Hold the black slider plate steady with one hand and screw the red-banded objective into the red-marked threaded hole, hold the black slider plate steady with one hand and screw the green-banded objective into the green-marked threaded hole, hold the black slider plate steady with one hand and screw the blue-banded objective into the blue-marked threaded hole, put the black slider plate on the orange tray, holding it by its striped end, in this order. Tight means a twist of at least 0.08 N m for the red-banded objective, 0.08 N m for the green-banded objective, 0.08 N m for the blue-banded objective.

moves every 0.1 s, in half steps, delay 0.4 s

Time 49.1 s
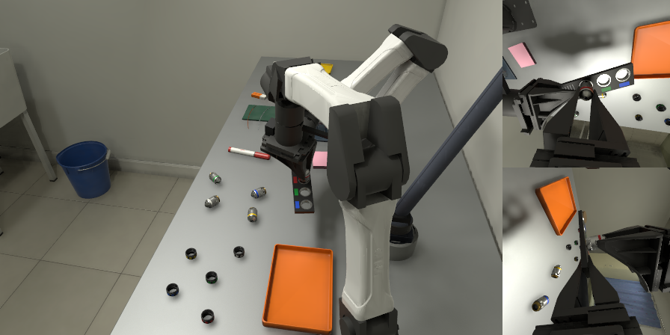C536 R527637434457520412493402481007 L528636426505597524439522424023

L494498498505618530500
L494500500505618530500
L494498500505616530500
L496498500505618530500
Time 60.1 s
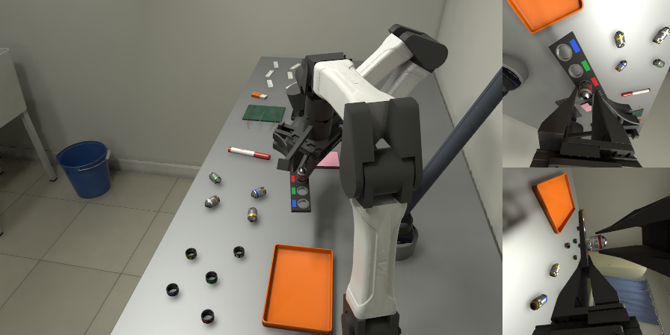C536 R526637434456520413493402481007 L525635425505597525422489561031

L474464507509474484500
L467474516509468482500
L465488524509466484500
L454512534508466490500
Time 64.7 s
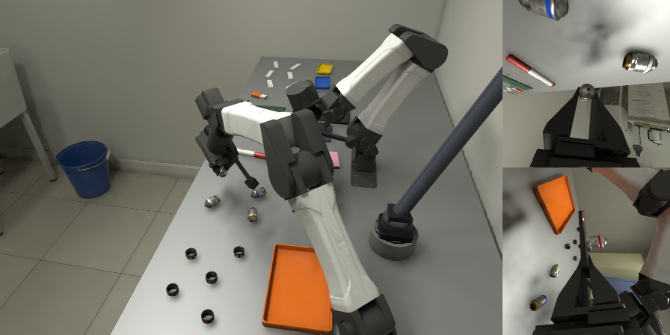C536 R527636434457520412493402481007 L478658461483581557414515452023

L538460458509506476500
L521470477502472460500
L511480488491438439500
L504488496484418425500
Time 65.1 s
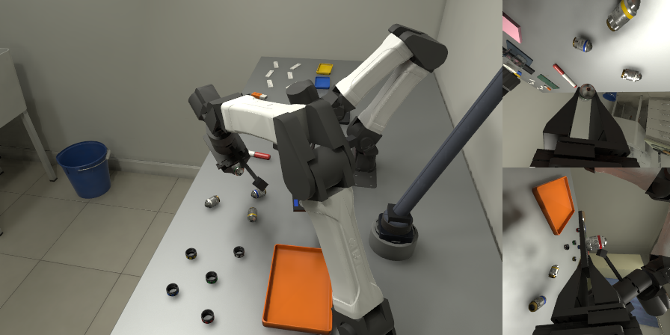C536 R527636434457519412494402482007 L490647447508577564413537467023

L502488500482412421500
L500488502484412421500
L500486504484412421500
L500486504484412421500
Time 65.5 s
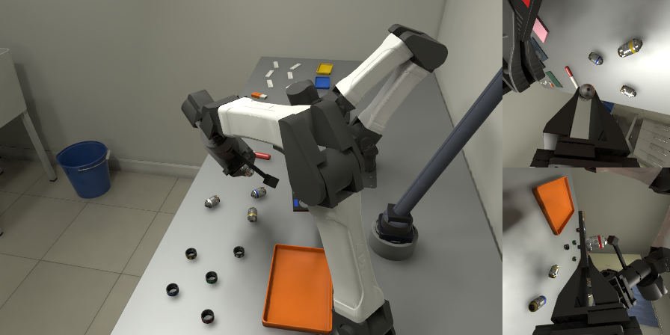C536 R527636434457519412494402482007 L496643441518573566433558453023

L502486500486418425500
L513484489491448445500
L527478473500480464500
L548470456506500468500
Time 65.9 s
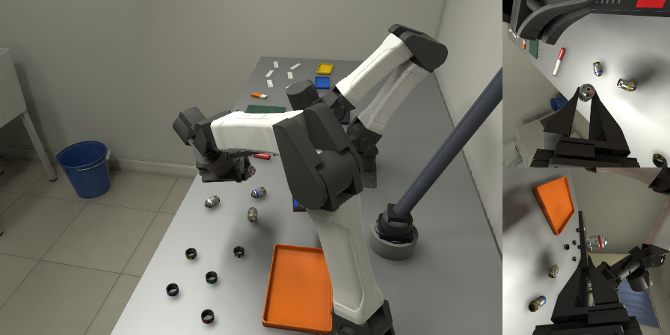C536 R527636434457519412494402482007 L496643441518574565509565424023

L565464441508504462500
L573460433508502458500
L575458434510502458500
L577458436512500459500
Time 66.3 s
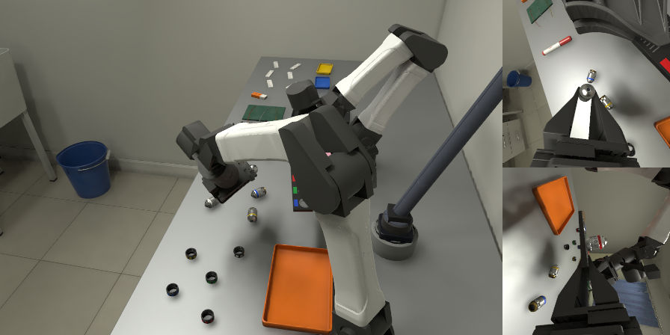C536 R527636434457519412494402482007 L498641438522572566559543432023

L575462444512498459500
L566472459510498466500
L551486478507498474500
L532498496
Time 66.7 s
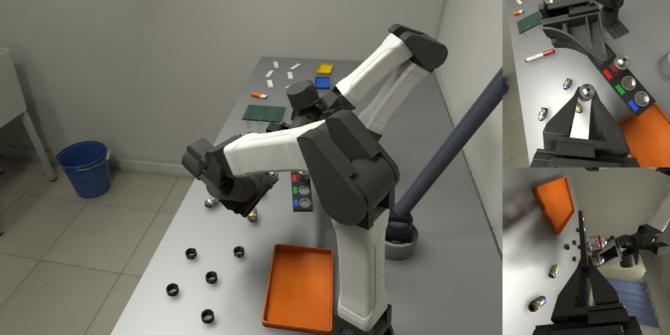C536 R527636434457519412494402482007 L512636426541562567568529432023

L520504509
L512500511
hold
hold
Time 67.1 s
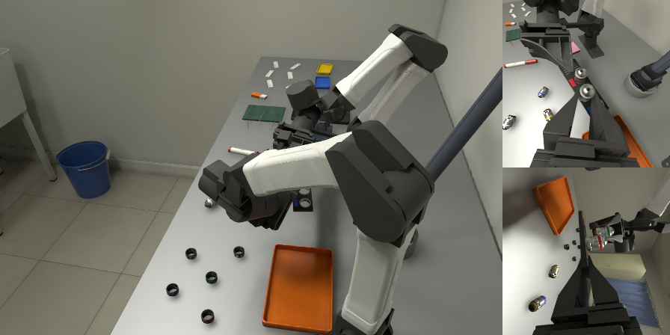C536 R527636434457519412494402482007 L524632417553548570573516434023

hold
L504498502504500498500
L504502504
L504508508504500498500
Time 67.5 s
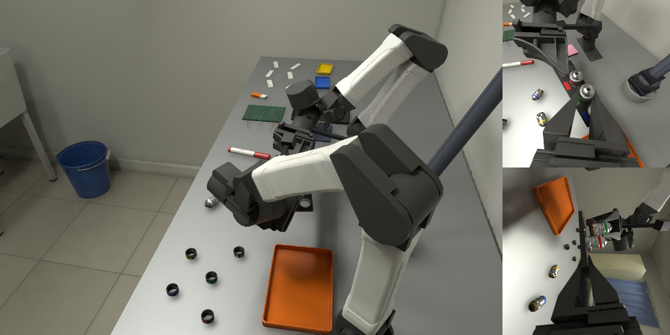C536 R527636434457519412494402482007 L527633418554546571574514434023

L503512512502500498500
L504516510
L502512504
L500506502
hold
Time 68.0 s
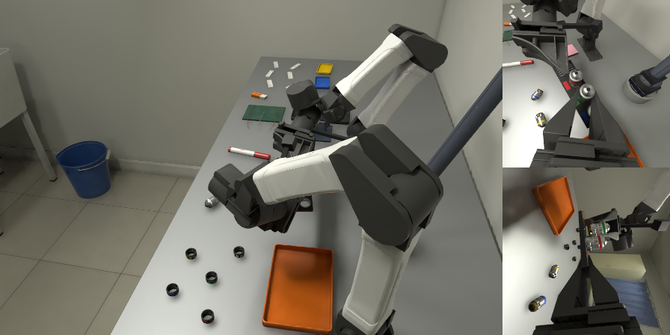C536 R527636434457519412494402482007 L527634419554545571575514435023

hold
L500496498
L500488496
R500500500500500500500 L500500500500500500500
hold
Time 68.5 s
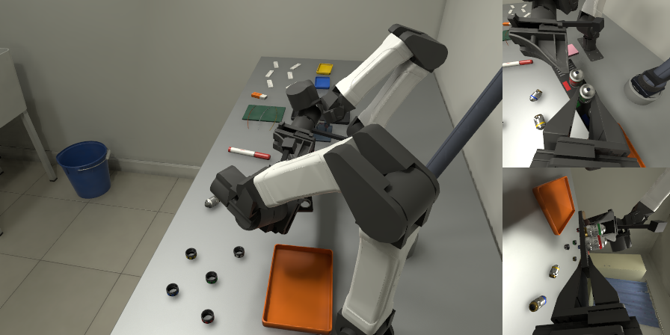C536 R527636434457519412494402481007 L527636420554545571575514435023

R500500500
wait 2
L502502500500500498500
L504504500498500496500
L502506500
L502506500
hold
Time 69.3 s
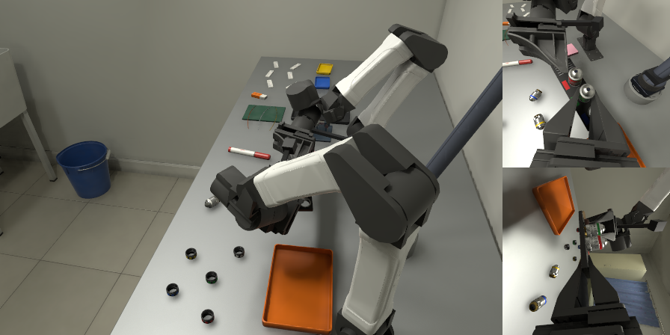C536 R527636434457520412493402481007 L527636420554545571575514435023

hold
L502506500498500496510
L502506500498500496507
hold
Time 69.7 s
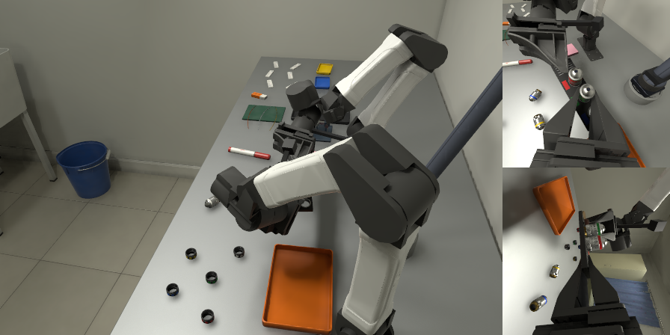C536 R527637434457520412493402481007 L528637420554545571575514435023

hold
L502498500498500500500
L502490500498500504500
L502482500492498510500
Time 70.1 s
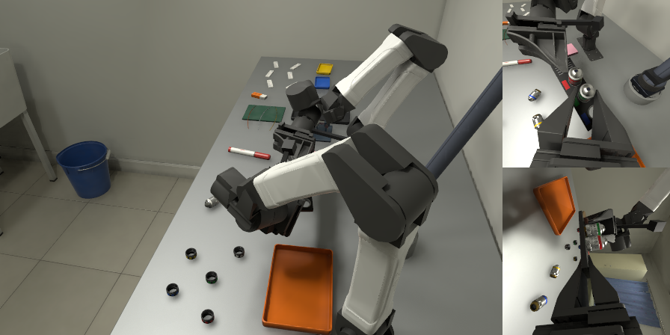C536 R527637434457520412493402481007 L527637420554545571575513435030

L500480500483498517500
L500484500477498523500
L502490500473496525500
L504494498471496525500
L502496496469496527500
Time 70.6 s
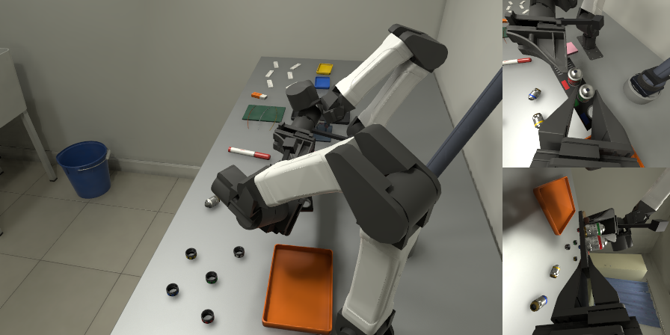C536 R527637434457520412493402481007 L528636420553548570575513435030

L500496494469496527500
L500494494469496527500
L500494494469496527500
L498496496471496525500
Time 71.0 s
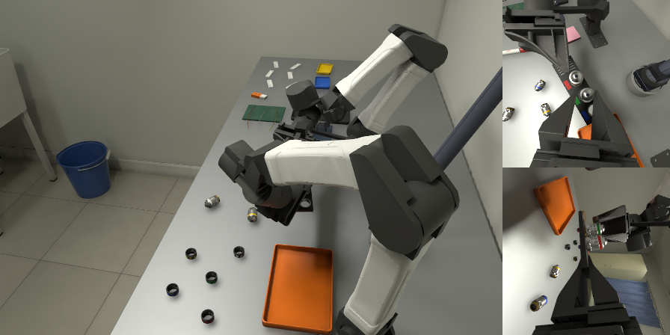C536 R527637434457520412493402481007 L528634420542567561574514434030

L498498496469496525500
L498500494469496525500
L500498494471496523500
L500498496479496519500
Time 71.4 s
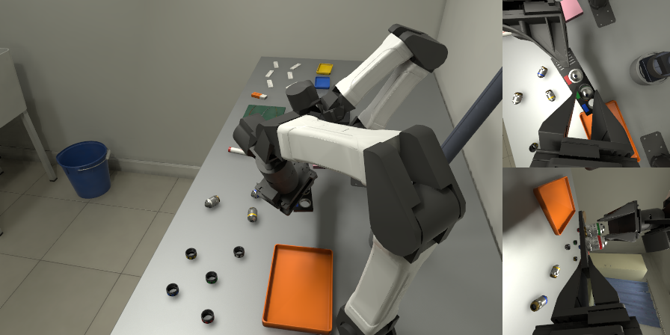C536 R527637434457520412493402481007 L528634419527585546573513433030

L498498498485498513500
hold
L500500500
hold
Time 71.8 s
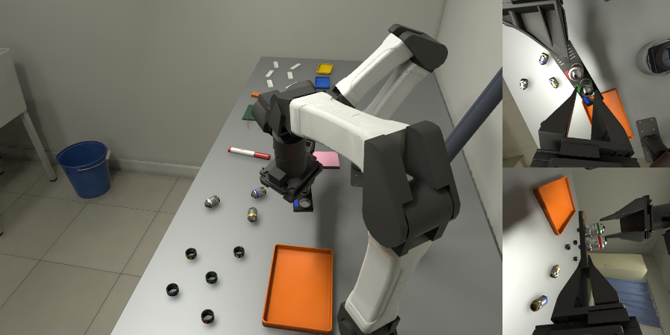C536 R527637434457520412493402481007 L527633418510595529573513432030

hold
L502516504
L506528506
L504526504
L502514502498506500483
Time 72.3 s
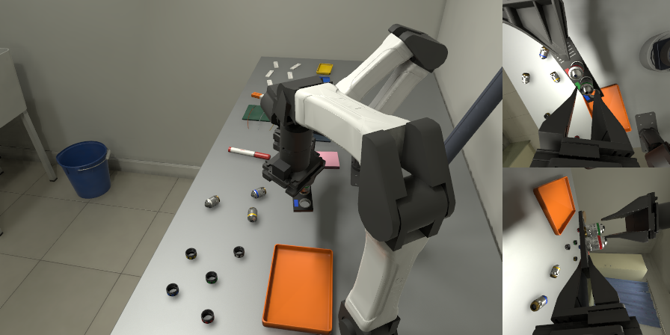C536 R527637434457520412493402481007 L527633418505597524572513432030

L498504500502544510500
L498502498505586520500
L498500498505610526500
L498500498505616528500
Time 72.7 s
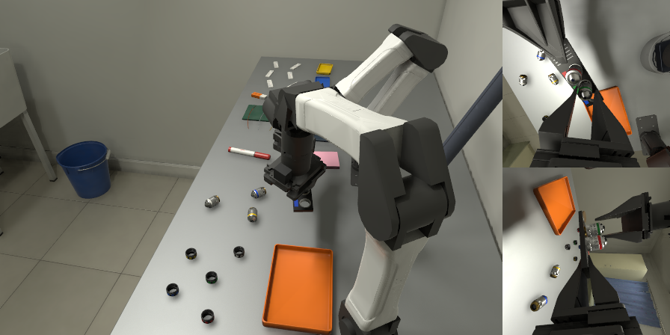C536 R527637434457520412493402481007 L528636418505597523572513432030

L498498496505618528500
L496498496505616528500
L496498496505616528500
L496498498505618528500
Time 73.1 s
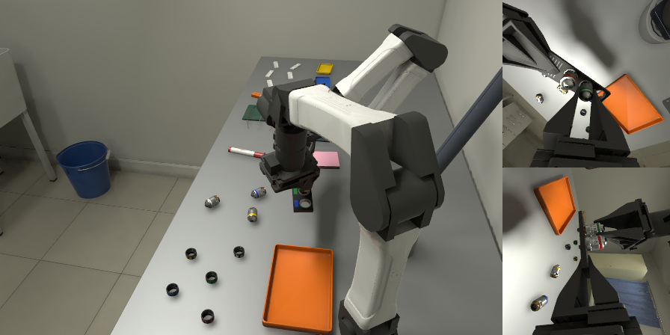C536 R527637434457520412493402481007 L528636418505597524531521407023

L496498498505616528500
L496498498505616528500
L496498498507616530500
L496498500507618530500
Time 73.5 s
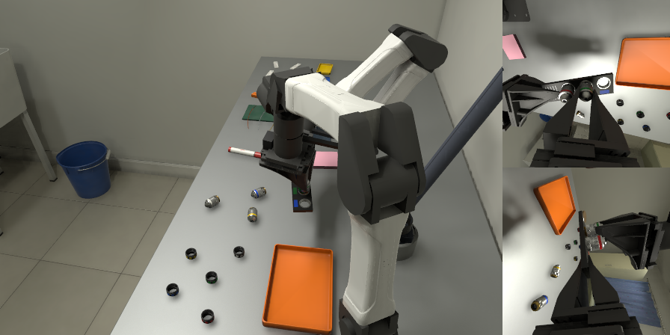C536 R527637434457520412492402481007 L528637417505597523450523416023

L496498500507618530500
L496498502505616528500
L498498502505616528500
L500498502507618528500
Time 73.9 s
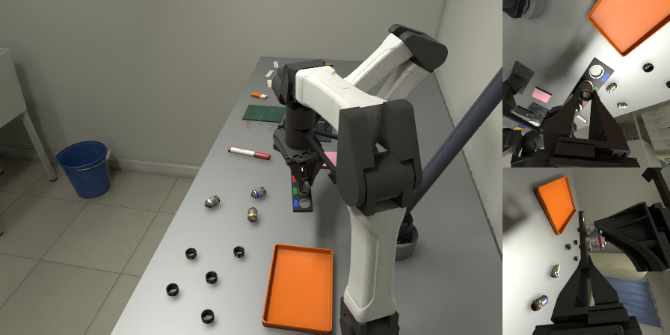C536 R527637434457520412492402481007 L527637417505597523403510480023

L500498502507620528500
L502498504507618528500
L502496502507616528500
L502496502505608524510
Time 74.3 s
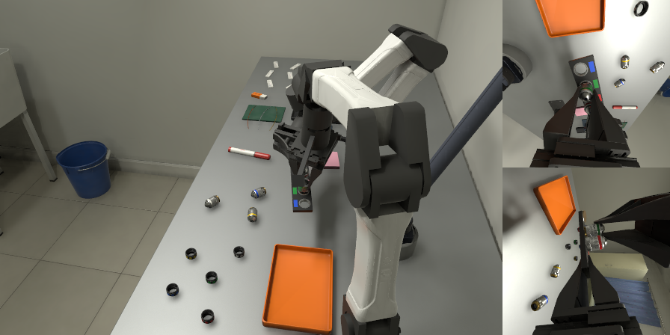C536 R527637434457520412492402481007 L526637417505597523418491556023

L502498500503574516508
L504498500504536508500
hold
hold
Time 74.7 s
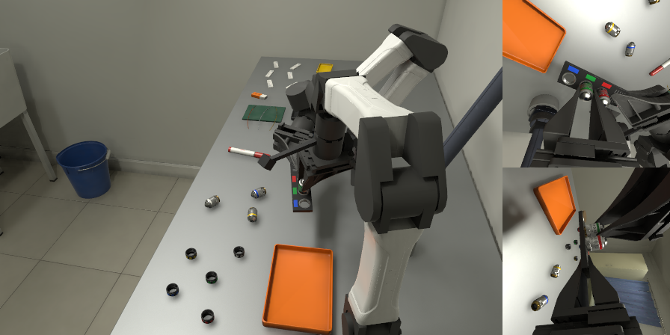C536 R527637434457520412492402481007 L526637418504597523487477597023

L498500500500500500500
hold
hold
hold
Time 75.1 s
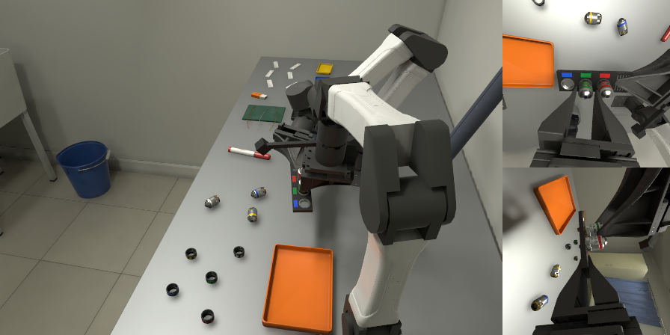C536 R527637434457520412492402481007 L526637418505597524521476595031

L498490496498486494500
L496484494498466490500
L498486496497432482500
L500494498493404476500
L498498498491386472500
L500500498493382472500
L500498496493382472500
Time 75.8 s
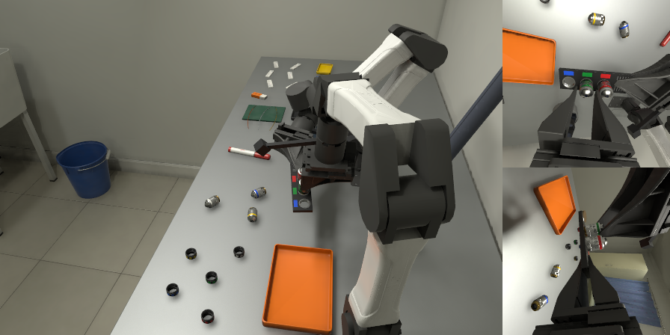C536 R527637434457520412492402481007 L526635417505597523511476597031

L502498496493384470500
L504498498493382470500
L504500498493382472500
L504500500493384472500
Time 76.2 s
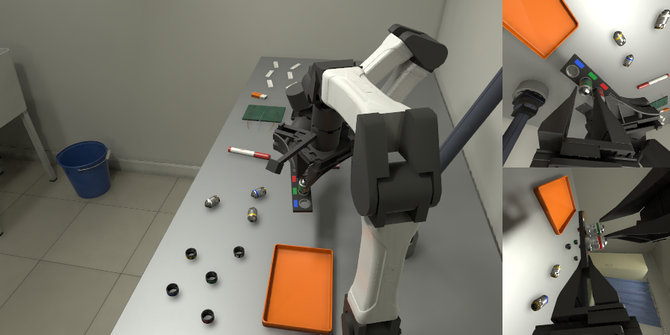C536 R527637434457520412492402481007 L526634417505597523441484579031

L504500500493382470500
L504498500493382470500
L502498500493382470500
L504500498493384470500
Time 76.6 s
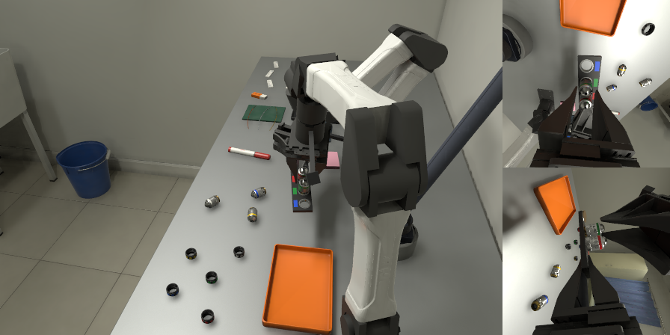C536 R527637434457520412492402481007 L526634416506597524401503511031

L504498500495384472500
L502496502495384472500
L500496504495384472500
L498496504495382470500
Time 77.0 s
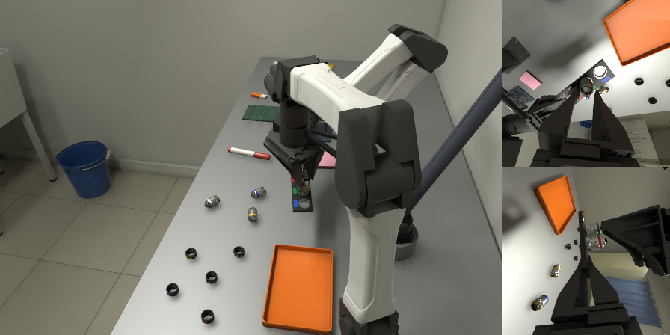C536 R527637434457520412492402481007 L527634417506597524426520436031

L500500504495386472500
L502512506497412478500
L504522508499442486500
L502518506498458490500
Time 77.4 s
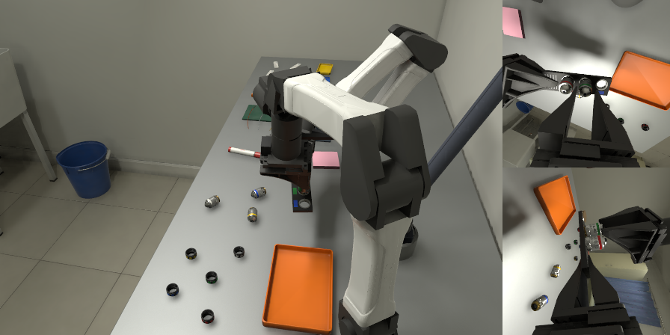C536 R527637434457520412492402481007 L527634417506597524499524403031

L500508502498472494482
L498500500502520506500
L500498498503574518500
L502498498505608526500
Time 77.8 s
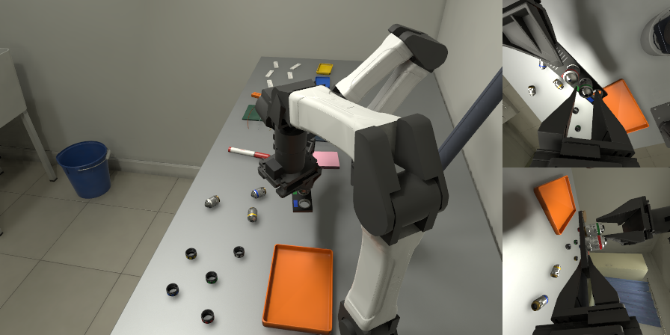C536 R527637434457520412492402481007 L527636418506597524559516421031

L502498498505618528500
L500498496507618528500
L500498496507618528500
L498500496505618530500
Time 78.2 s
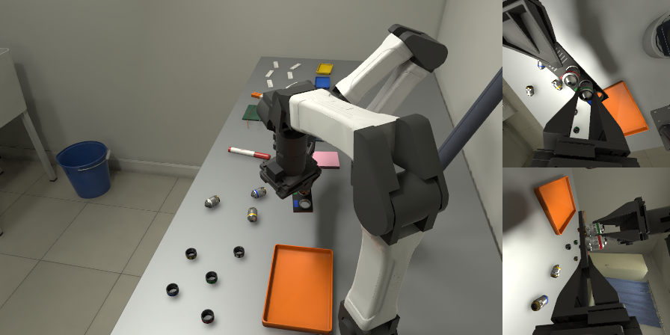C536 R527637434457520412493402481007 L527637418506597524550518415023

L498498496505620530500
L498498494505618528500
L496498494505618528500
L496498494505618528500
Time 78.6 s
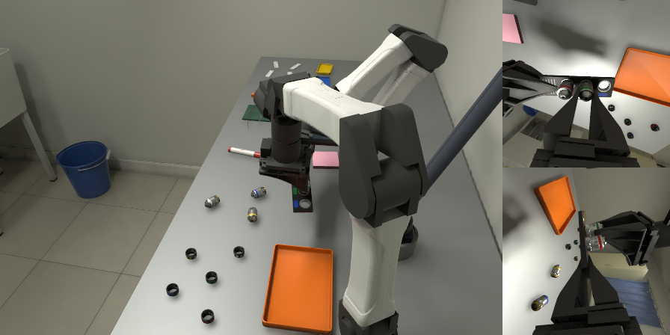C536 R527637434457520412492402481007 L527637418505597524470524408023

L498496494505618530500
L498496494505618530500
L498494496505616530500
L498494496503616530500
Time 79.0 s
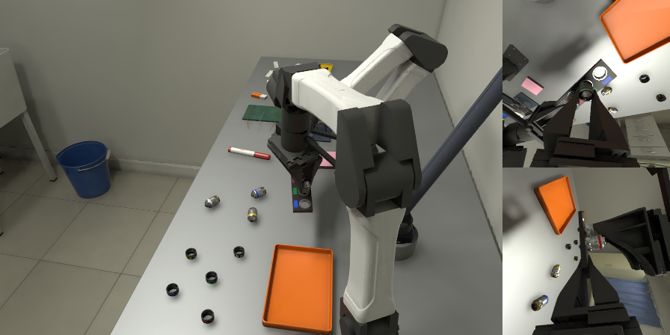C536 R527637434457520412492402481007 L527638418505597524409514461023

L498494498505618530500
L498494498505618530500
L498496500505618530500
L498494500505616530500
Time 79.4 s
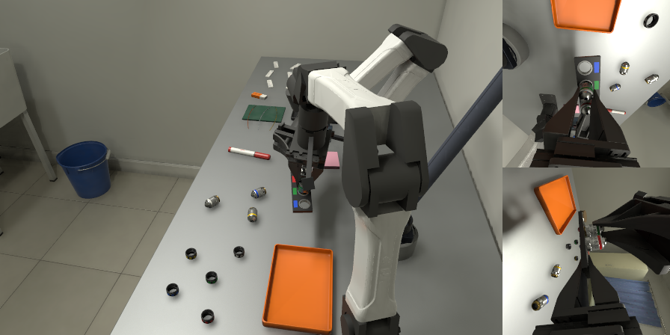C536 R527637434457521412492402481007 L526638418505597524408495539023

L496494500507610528510
L496496498505574520508
L498496500504536510500
R500492498
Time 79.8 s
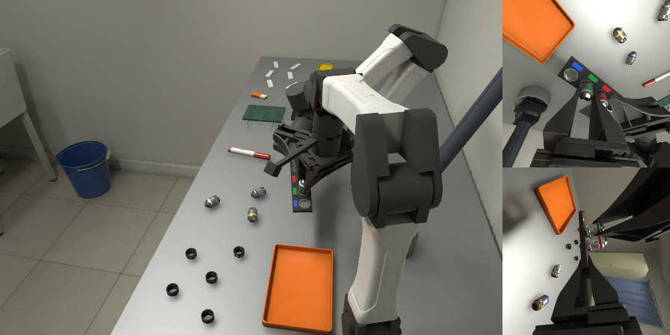C536 R527637434457521412492402481007 L526638418505597523466480592023

hold
hold
hold
hold
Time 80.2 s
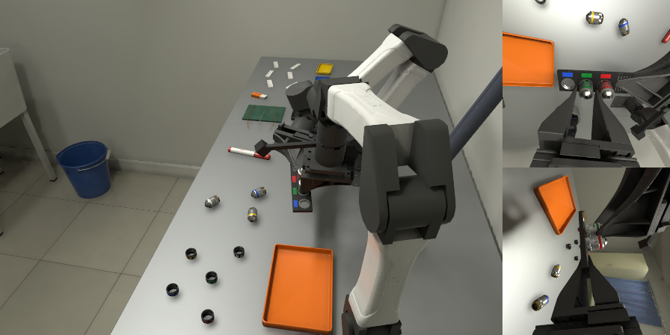C536 R527637434457521412492402481007 L526637418505597523520476595031

hold
L496490498500486494500
L496484496499466488500
L498486498497434480500
L500496498493406476500
L500500496491390472500
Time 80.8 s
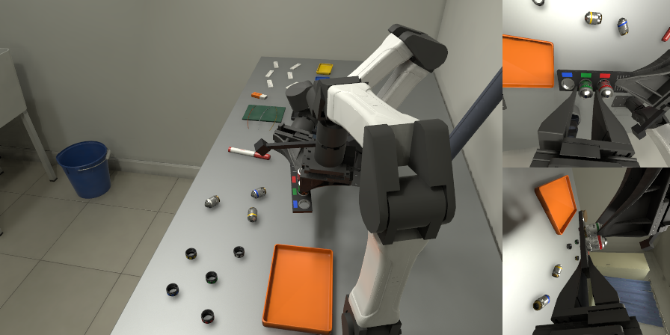C536 R527637434457521412491402481007 L526637418505597523520476595031

L498500496491382470500
L500498496491382472500
L502498498491382472500
L504498498491384470500
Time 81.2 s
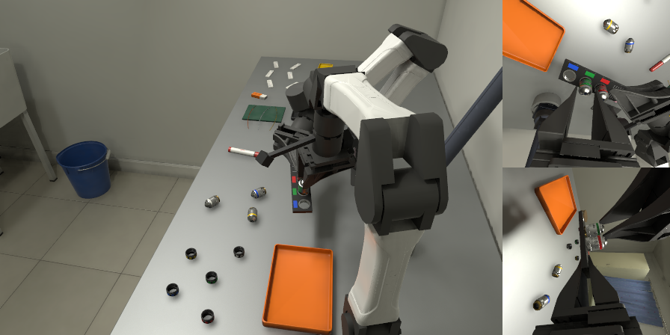C536 R527638434457521412491402481007 L526635417507597524469480593031

L502498498491384470500
L502498500491384470500
L502500500491384470500
L502498500491382470500
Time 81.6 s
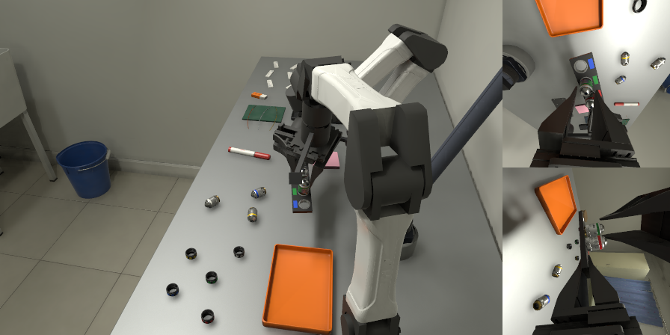C536 R527638434457521412491402481007 L526635417507597524409496541031

L504498500491382470500
L504500500491382470500
L504498500493384470500
L502494502493382472500
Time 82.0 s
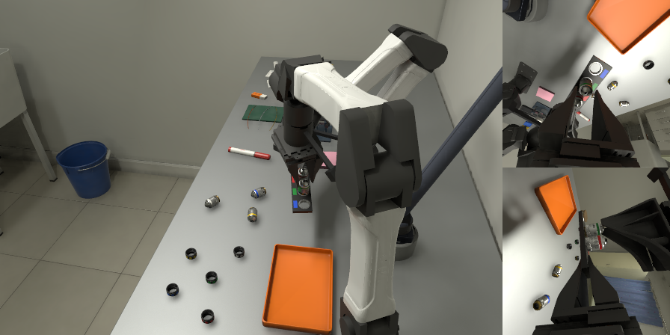C536 R527638434457521412491402481007 L526634417507597525409516463031

L502494504493384472500
L500496504493382470500
L500502502493388472500
L500514504495412478500
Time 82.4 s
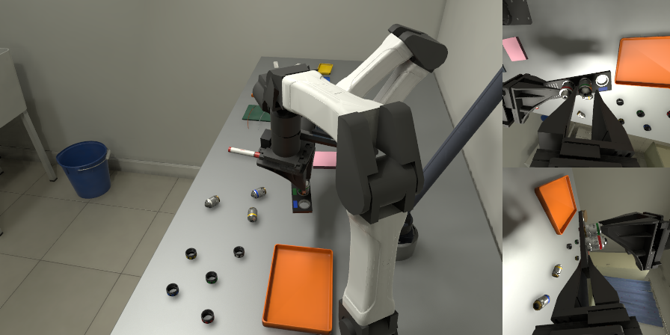C536 R527638434457521412491402481007 L527635417508597524469525408031

L502524506497440486500
L500518506496456492500
L500508504498470494482
L498498502502520506500
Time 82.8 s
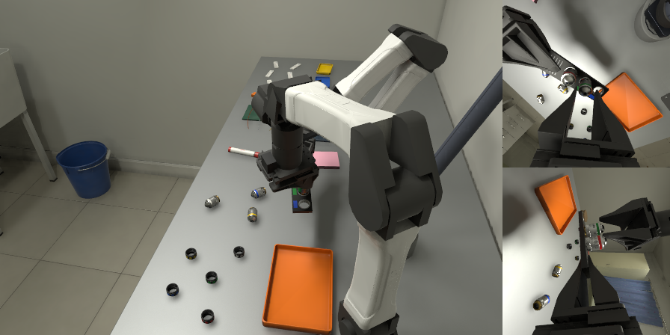C536 R527638434457521412491402481007 L527635417508597524546518413031

L498498498505576518500
L502498498507608526500
L502498498507616528500
L500498498507618528500
